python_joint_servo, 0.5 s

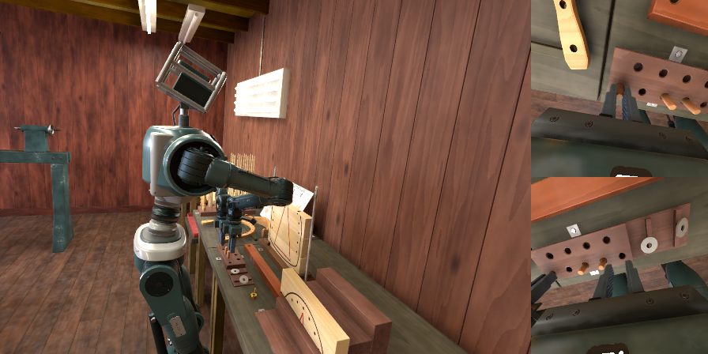R joints 74 -6 -117 98 -109 68 -67, 254 86 89, -2 0 -100, -3 -100 0, 22. L joints 68 62 -124 124 -135 56 -99, 249 258 49, 0 0 -100, 1 -100 0, 11. Torso joints 472. Base. Camera -55 -1059 653, 35 92 -19, 94 -34 8
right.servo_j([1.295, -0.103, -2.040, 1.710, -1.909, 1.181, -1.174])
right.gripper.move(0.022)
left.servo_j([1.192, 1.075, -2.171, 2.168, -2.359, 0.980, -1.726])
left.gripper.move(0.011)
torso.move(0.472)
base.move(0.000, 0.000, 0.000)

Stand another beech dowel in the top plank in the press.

right.servo_j([1.277, -0.133, -2.049, 1.672, -1.910, 1.170, -1.216])
left.servo_j([1.191, 1.075, -2.172, 2.165, -2.359, 0.977, -1.727])
left.gripper.move(0.000)
